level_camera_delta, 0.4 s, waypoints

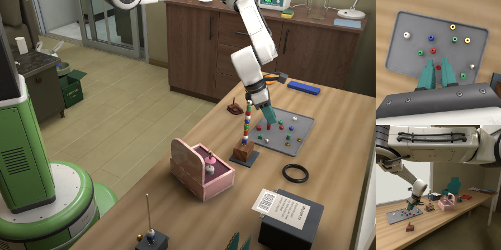R 283 599 927, 48 87 -7, -14 0 -99, 18. Base. Camera 1413, 0 56 83, 100 0 0

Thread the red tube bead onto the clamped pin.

R500529504 B500500500
